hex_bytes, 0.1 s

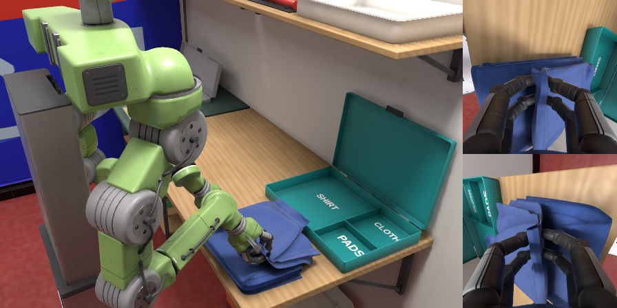R 75 834 922, 46 84 28, -72 54 -43, 3, tips 18 -11 144, 18 8 142, -18 8 142, -18 -11 144. L -27 833 1092, 46 84 28, 72 -54 44, 3, tips 18 10 144, 18 -9 143, -18 -9 143, -18 9 143. Base. Camera 920, -1 48 87, 100 1 0

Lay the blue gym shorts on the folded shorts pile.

80084780981A7FC80DFFF8008008008008008008008008008008008007FD7B78077E87FF7FEFFF800800800800800800800800800800800800800800800
